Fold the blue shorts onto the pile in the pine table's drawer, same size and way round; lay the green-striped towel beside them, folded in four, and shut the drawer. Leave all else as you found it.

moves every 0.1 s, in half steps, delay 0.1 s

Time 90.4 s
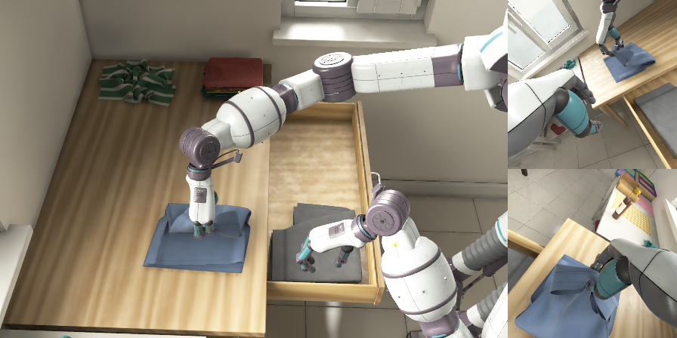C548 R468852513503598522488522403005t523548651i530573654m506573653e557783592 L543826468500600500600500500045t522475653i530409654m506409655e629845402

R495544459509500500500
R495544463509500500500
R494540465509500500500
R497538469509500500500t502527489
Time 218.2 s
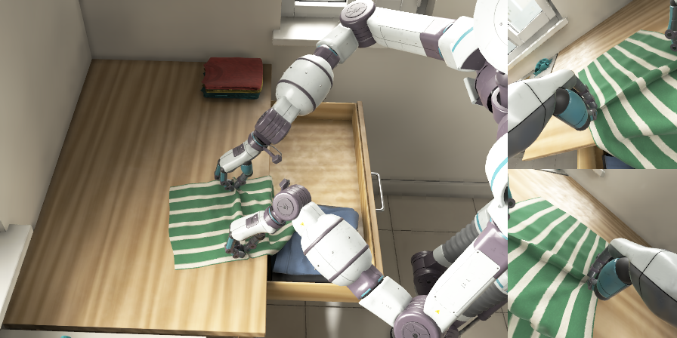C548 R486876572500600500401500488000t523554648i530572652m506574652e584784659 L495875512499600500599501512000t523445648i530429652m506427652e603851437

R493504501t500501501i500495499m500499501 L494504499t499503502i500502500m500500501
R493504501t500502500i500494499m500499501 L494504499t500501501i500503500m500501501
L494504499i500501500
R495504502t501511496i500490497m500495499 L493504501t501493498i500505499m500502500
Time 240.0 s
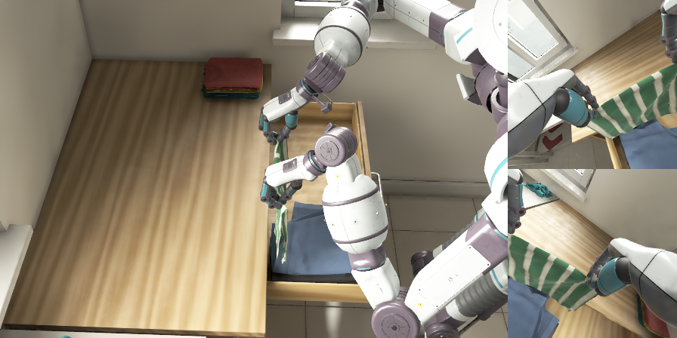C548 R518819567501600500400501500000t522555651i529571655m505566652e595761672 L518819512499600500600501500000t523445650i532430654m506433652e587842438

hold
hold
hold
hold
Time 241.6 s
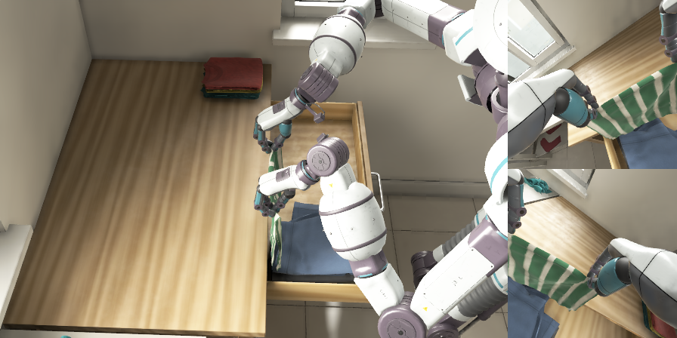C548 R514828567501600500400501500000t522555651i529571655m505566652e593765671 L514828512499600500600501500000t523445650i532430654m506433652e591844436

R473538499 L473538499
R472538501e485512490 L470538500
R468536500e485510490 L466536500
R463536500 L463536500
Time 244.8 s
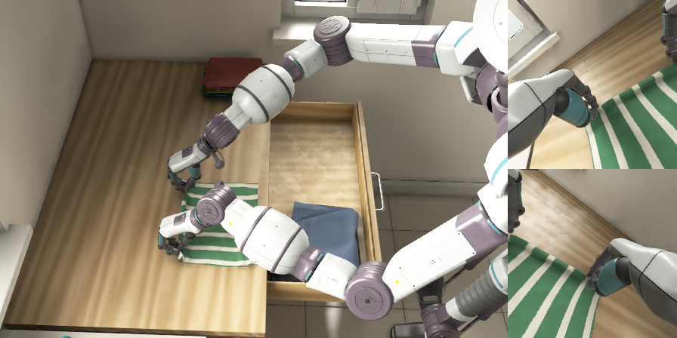C548 R448872567501600500400501502000t522555651i529571655m505566652e561784636 L446872512500600500600500498000t523445650i532430654m506433652e571831450

hold
hold
hold
hold
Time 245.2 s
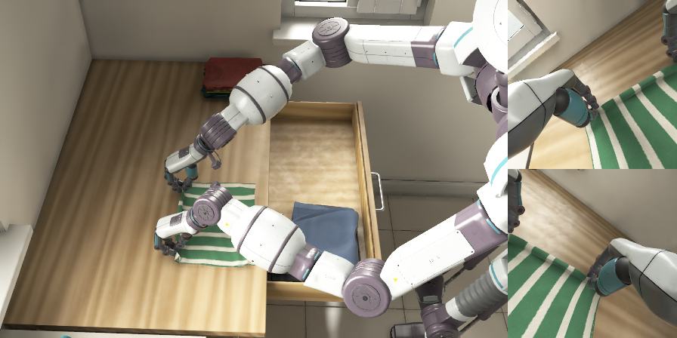C548 R446873567501600500400501502000t522555651i529571655m505566652e560784634 L444872512500600500600500498000t523445650i532430654m506433652e570830451

hold
Rt503521491i500479492m501495498 Lt502479491i497519493m500505498
Rt501509497i500487496m501499500 Lt500491497i497511496m500501500
R500498500t500494501i501498499m500505502 Lt499507501i498500499m500495501
Rt499488502i501503500m500508502 Lt499513503i499496500m500492502
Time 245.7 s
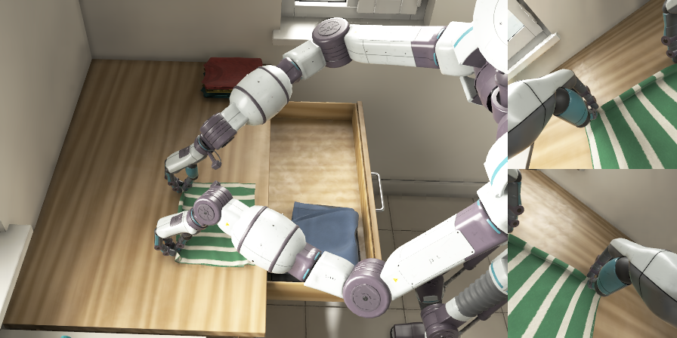C548 R446873567501600500400501502000t522554651i529571655m506566653e561784634 L445872512499600500600501498000t522445651i531430655m506433653e570831451

Rt499486502i500504500m500509502 Lt500514502i500495500m500493501
Rm500504500 Lt500509502i500496501
Rt500497501m500501500 Lt500503500m500499500
Rt500501500
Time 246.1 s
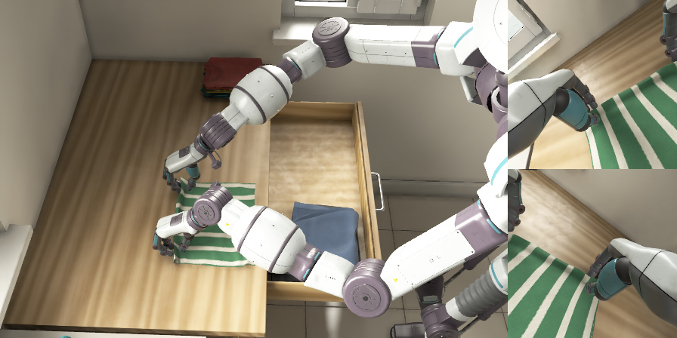C548 R446872567501600500400501502014t521540653i530575655m506575655e561784634 L445872512499600500600501498014t521459653i530425655m506425654e570831451

Rt500499500i500503500m500503500 L500498500t500502500i500497500m500498500
R500498500
Rt500498500 Lm500498500
hold
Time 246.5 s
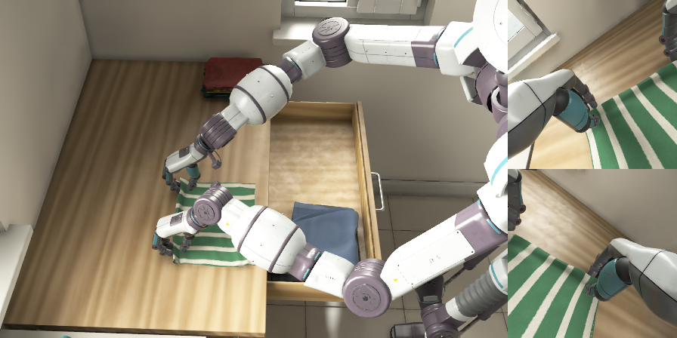C548 R446872567501600500400501502018t521539653i530577655m506577654e561784634 L445872512499600500600501498018t521461653i530423655m506423654e570830451

Rt500497500i500502500m500502500 Lt500503500i500498500m500497500
Rt500496500i500503500m500503500 Li500497500m500497500
Rt500497500 Lt500503500m500497500
hold
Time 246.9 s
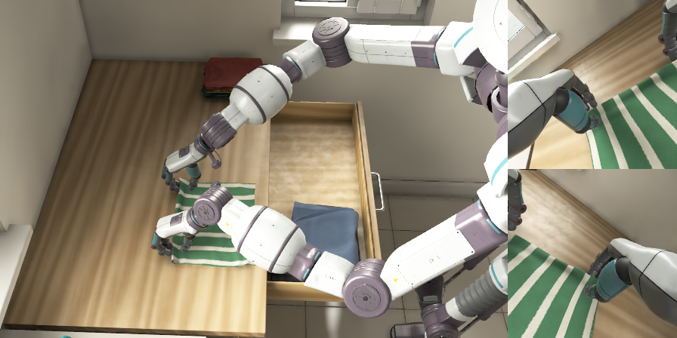C548 R446872567501600500400501502024t521536653i530580655m506580654e561784634 L445872512499600500600501498023t521464653i530420655m506420654e570830451

Rt500498500i500502500m500502500 L500498500t501502500i500498500m500498500
R500498500t500497500i500503500m500503500 Lt501503500i500497500m500497500
Rm500503500
Lt500502500
hold
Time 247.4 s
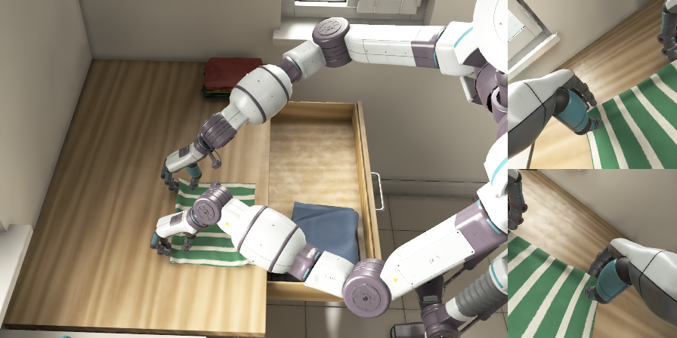C548 R446872567501600500400501502030t521533653i530583655m506583654e561784635 L445871512499600500600501498030t522467653i530417655m506417654e570830451

hold
Rt501497500i500502500m500502500 Lt500503500i500497500m500497500
Ri500503500m500503500
Lt500503500
L500498500m500499500
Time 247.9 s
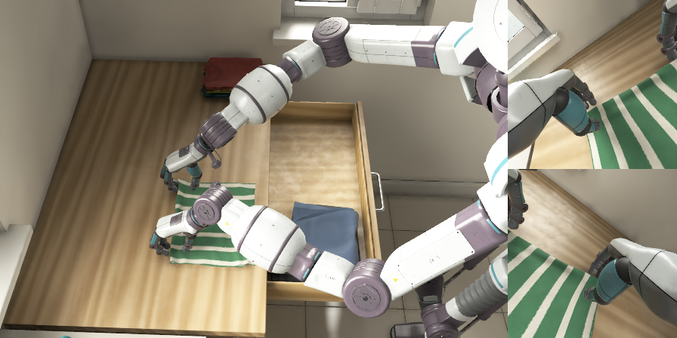C548 R446872567501600500400501502036t521530653i530586655m506586654e561784635 L445871512499600500600501498036t521470653i530414655m506414654e570830451

Rt500499500
hold
Rt500497500i500502500m500502500 Lt500503500i500497500m500497500
R500498500t500496500i500504500m500503500 Li500496500
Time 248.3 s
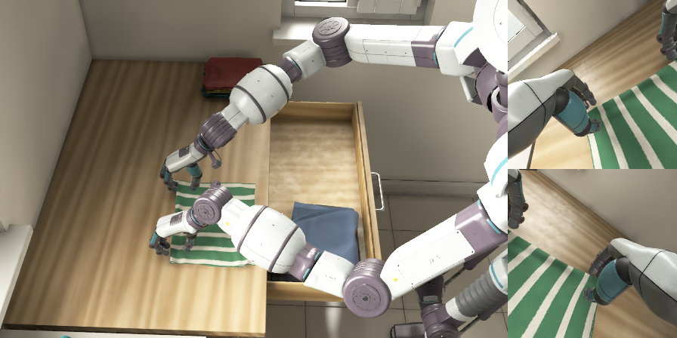C548 R446872567501600500400501502037t521529653i530587655m506587654e561784635 L445871512499600500600501498038t521471653i530413655m506413654e570830451

Rt500497500m500503500 Lm500497500
hold
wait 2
Rt500497500i500502500m500502500 Lt500503500i500498500m500498500
Ri500503500m500503500 Lt500504500i500497500m500497500
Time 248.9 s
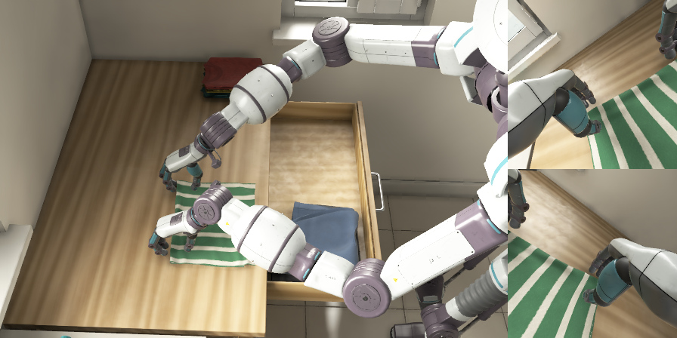C548 R446872567501600500400501502044t521526653i530590655m506590654e561784635 L445871512499600500600501498044t521474653i530410655m506410654e570830451

L500498500
hold
hold
hold
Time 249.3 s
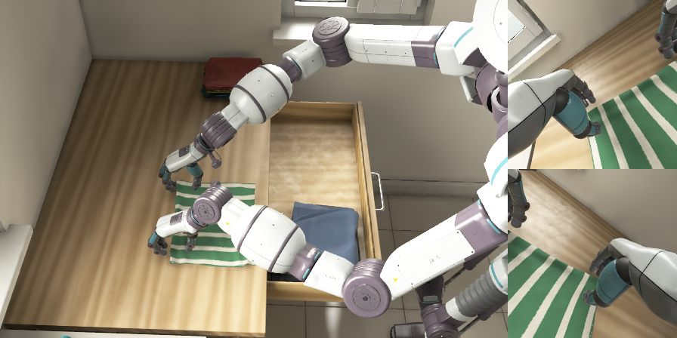C548 R446872567501600500400501502050t521523653i530593655m506593655e561784635 L445871512499600500600501498050t521477653i530407655m506407654e570830451

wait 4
R500502500 L500502500
R503506499 L502506501
R503510499 L504510500
R504512500 L504514500
R504512500 L504512500e499502493
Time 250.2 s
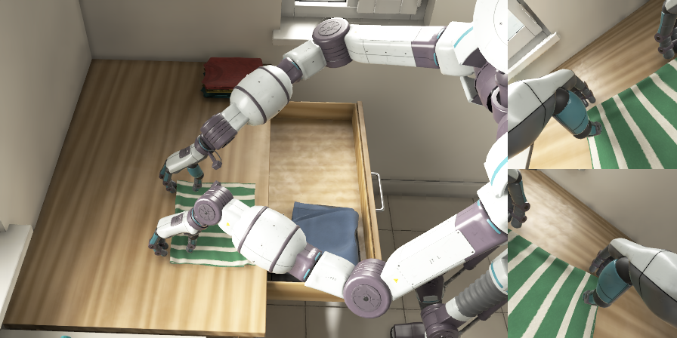C548 R446873567501600500400501502050t521523653i530593655m506593655e561785635 L445872512499600500600501498050t521477653i530407655m506407654e570831451

R504512500 L504512500
R504510500499500502500 L503508499
hold
hold
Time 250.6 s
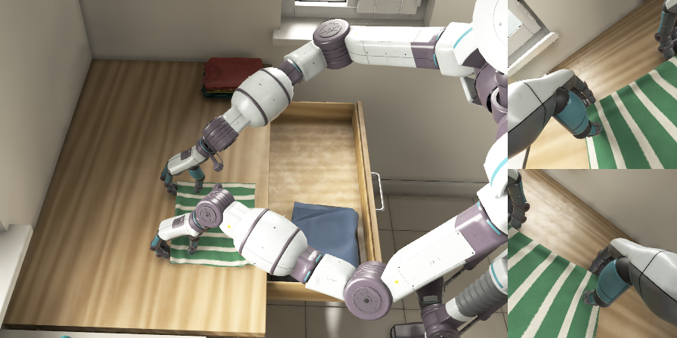C548 R447875567500600500400500502050t521523653i530593655m506593655e561786635 L446874511499600500600501498050t521477653i530407655m506407654e571831450

hold
hold
R496500500 L497500501
R494500499 L496500500
R491500500 L491502500
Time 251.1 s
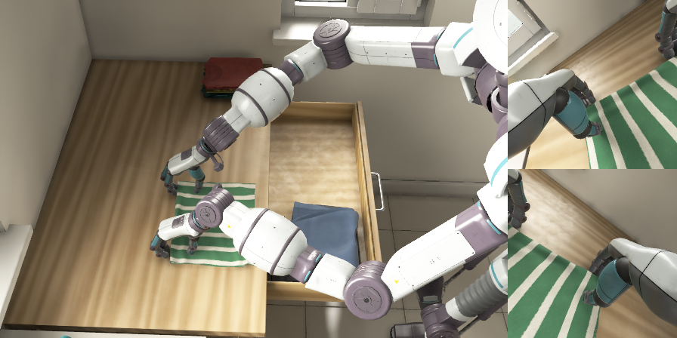C548 R447875567500600499400500503050t521523653i530593655m506593655e561786635 L445874512499600500600501498050t521477653i530407655m506407654e570831450

R489502499 L491502500
R487500499 L490500501
R487500499 L489502499t501499500
R486500501 L488502498
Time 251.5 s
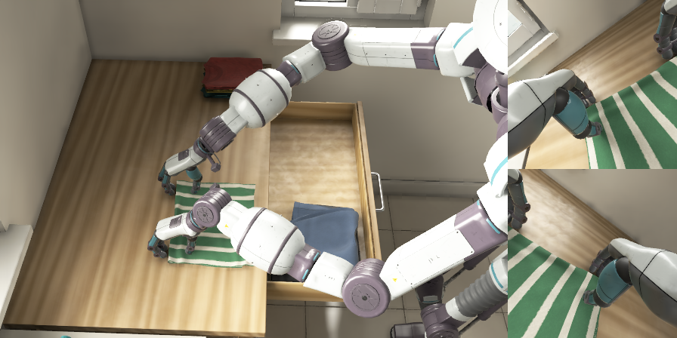C548 R445875567500600499400500502050t521523653i530593655m506593655e560786633 L444874512500600500600500498051t521478653i530407655m506407654e569830451

R486502501 L488502500
R486500501e490494490 L488502500500500500500
R486500501 L488502500
R487500499 L488500500t500498500
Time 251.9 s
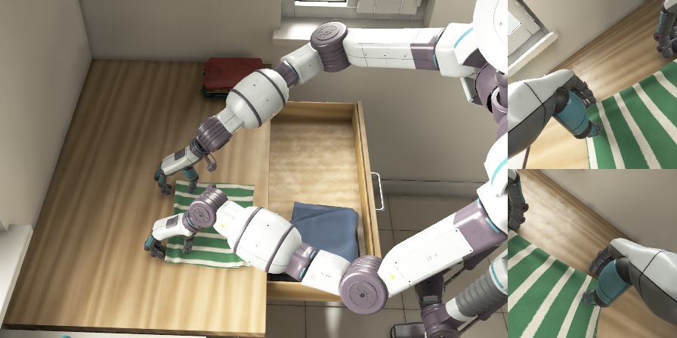C548 R442875567500600500400500503050t521523653i530593655m506593655e559786631 L441874511500600500600500498051t522478653i530407655m506407654e568829452

R489502499 L490502501
R490500501 L491502500
R490498501 L493502501
R496500500
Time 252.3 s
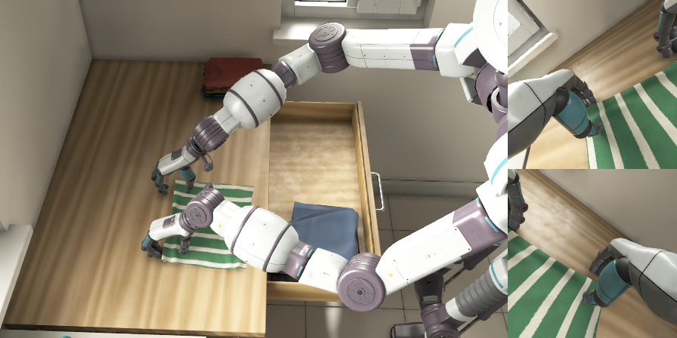C548 R440875567500600499400500503050t521523653i530593655m506593655e558786629 L439874511500600500600500498050t522477653i530407655m506407654e566828453

hold
hold
hold
R500496500t500499500m500501500 L500496500t500500499i500499500m500499500
R500492500t500495500i500504500m500504500 L500488500t500504500i500495500m500495500
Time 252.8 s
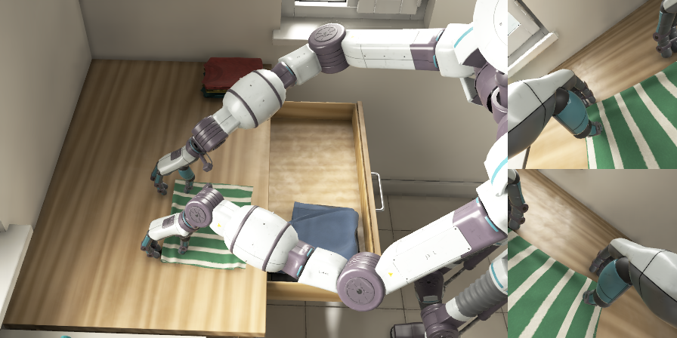C548 R439875567500600499400500502050t521523653i530593655m506593655e557786629 L439874512500600500600500498050t521477653i530407655m506407654e566827454

R498488499i500505500m500505500 L501482498t500506500
R500486500t500496500 L503480499
R500484500502498501500 L504480500500502500500t500502500
R500484500502496501500 L506478501500506500500
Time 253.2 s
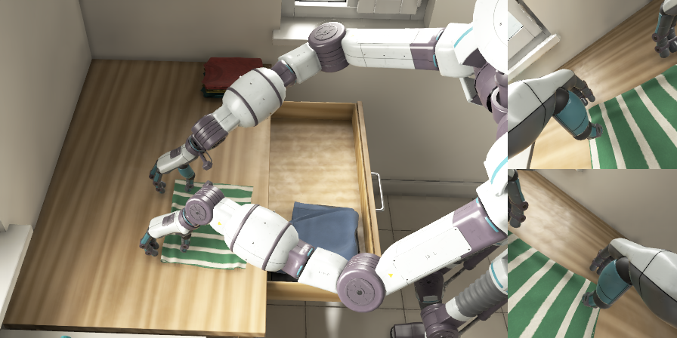C548 R439873567500600499400500502059t521519653i530598655m506598655e557785630 L440871511500600500600500498060t521482653i530402655m505402655e566827453

R500482500500490500500 L509478500500512500500
R500482500500484500500 L511478501500516500500
R500480500500480500500 L513478501500520500500
R501480498500480500500 L515476502500522500500
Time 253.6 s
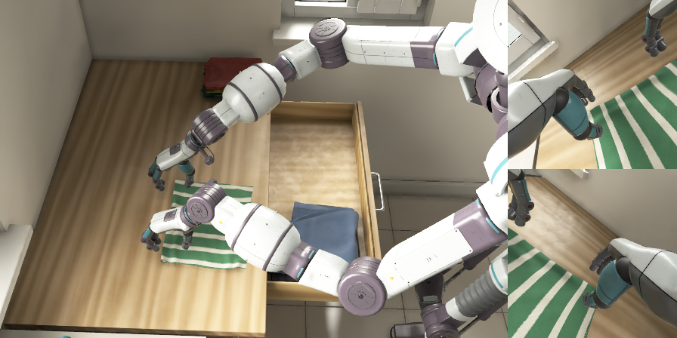C548 R439869567499600500400499494060t521518653i530598655m506598655e558783631 L441867512499600500599501489060t521482653i530402655m505402655e566827450

R503480499498478499500 L520478502501524498500
R501478498498478499500e499478511 L521478503501524498500
R500476500500478500500 L524480502501524498500
R502474496500476500500 L528482504500526500500
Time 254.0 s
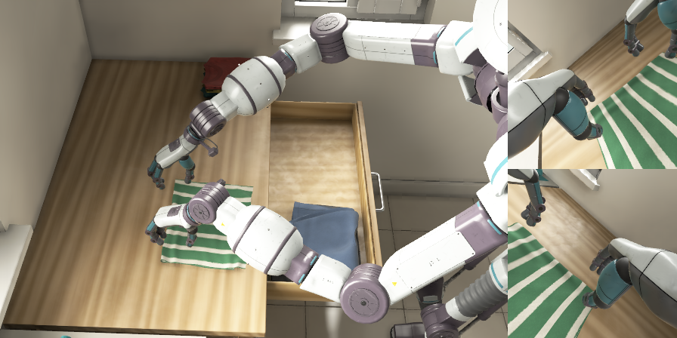C548 R439865567500600500402499479060t521518653i530598655m506598655e558780634 L445862512500600500596500473060t521482653i530402655m505402655e567827445

R505478496500474500500 L529482505500526500500
R504476493498474499500 L529484505501526498500
R503476490498474499500 L528484507501526498500
R504478489500474500500 L530486507501528498500
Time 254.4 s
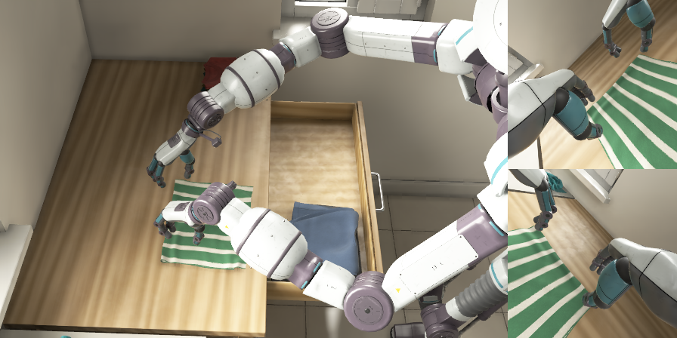C548 R440860566500600500407499462060t521518653i530598655m506598655e558777635 L451859513499600500590500456060t521482653i530402655m505402655e568827440

R506482485500474500500 L532488508501528498500
R507482483500474500500 L534488509501528498500
R506486481501474498500 L534490509500528500500
R507490479501474498500 L534492512500530500500
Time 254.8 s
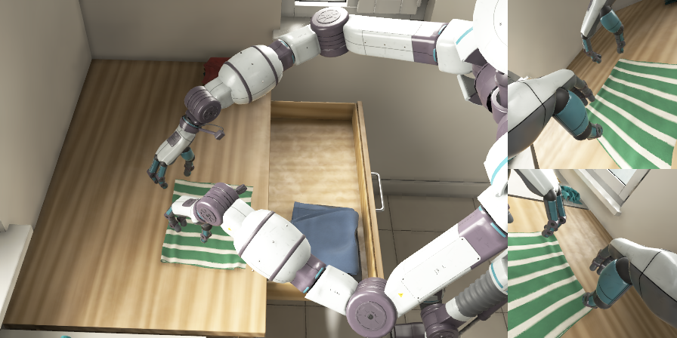C548 R441856563499600500416499446060t521518653i530598655m506598655e558775636 L458856515500600500579500439060t521482653i530402655m505402655e569826435

R507494474498472499500e491500488 L533494514501530498500
R507496474498472499500e492502486 L533494514501528498500
R507498474500474500500 L532494513501528498500
R507498474500474500500 L532496516501528498500
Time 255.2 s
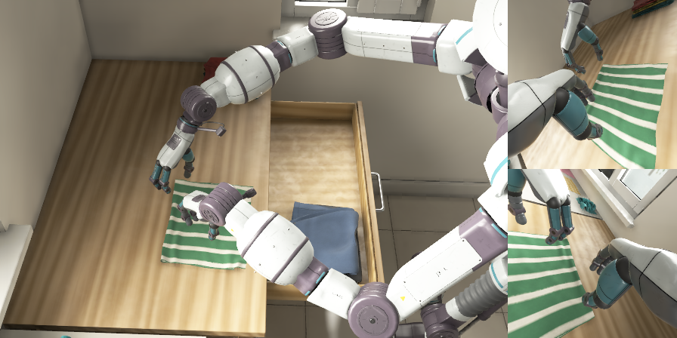C548 R443855558500600500428500430060t521518653i530598655m506598655e556776633 L465855518499600500565500424060t521482653i530402655m505402655e570826432

R509502475500474500500 L532500516501528498500
R506504476500474500500 L532500517501528498500
R506504476500474500500 L529500518501528498500
R505506475501474498500 L528502520500528500500
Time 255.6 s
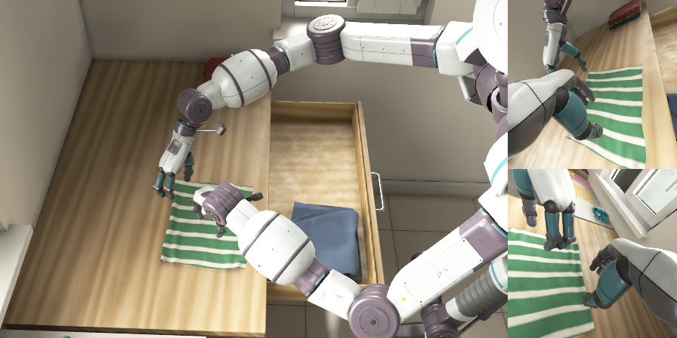C548 R445855553499600500442499419060t521518653i530598655m506598655e555778630 L471854521500600500549500413060t521482653i530402655m505402655e570826431

R505506475501474498500 L528506520500526500500
R506508476500476500500 L528506520501526498500
R504508480498478499500 L523506520501524498500
R503510481498478499500 L522508521501524498500
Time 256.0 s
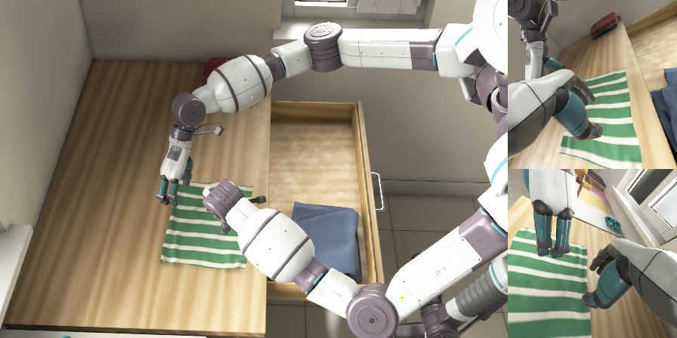C548 R446856548499600500457499410060t521518653i530598655m506598655e552781624 L477855525499600501532501405060t521482653i530402655m505402655e569825432

R503510481500478500500 L521510521500524500500
R503512481502478501500 L519510520500522500500
R504512484501480498500 L514510519500522500500
R502512483500480500500e485500469 L513512518501520498500
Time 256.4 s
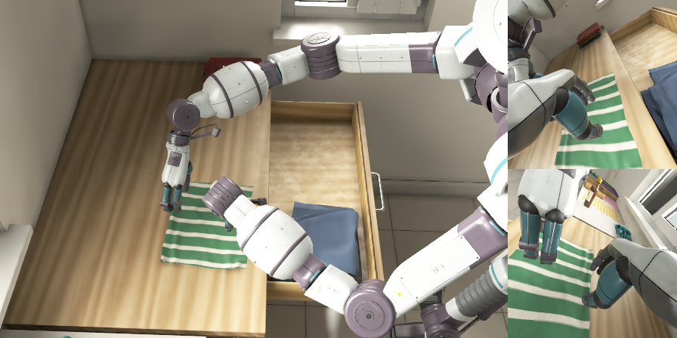C548 R446858544499600499472499404060t521518653i530598655m506598655e550783618 L481857529499600501516501401060t521482653i530402655m505402655e568825434

R502510488500482500500 L511514517500520500500
R501510489500484500500 L509514516500518500500
R501512489501484498500 L506514515500516500500
R500512491501486498500 L502514513500514500500
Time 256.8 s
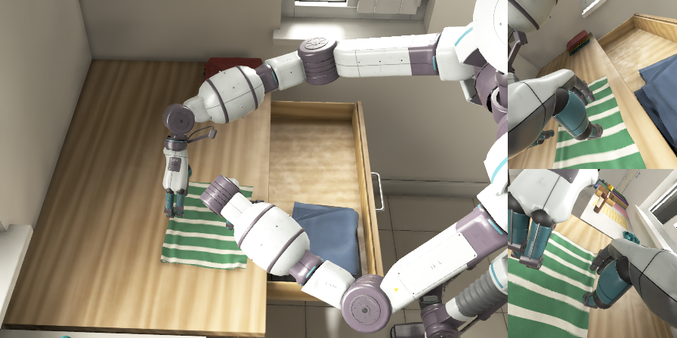C548 R447861542500600499484499401060t521518653i530598655m506598655e548784612 L483860533500600501502501400060t521482653i530402655m505402655e566824437

R500510491500488500500 L501514510500514500500
R500510496500490500500 L502514508498512499500
R500506496500492500500
L501504503500502500500
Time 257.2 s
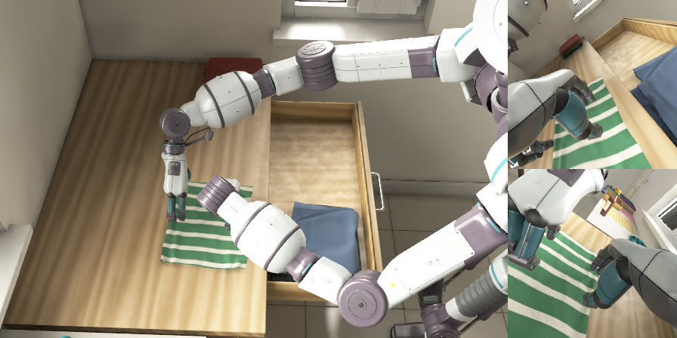C548 R447863540500600499492499400060t521518653i530598655m506598655e546785607 L483863535500600500493500400060t521482653i530402655m505402655e565823440

hold
hold
hold
R501506503t500499500i500501500m500501500 L499504502t500501500i500499500m500499500
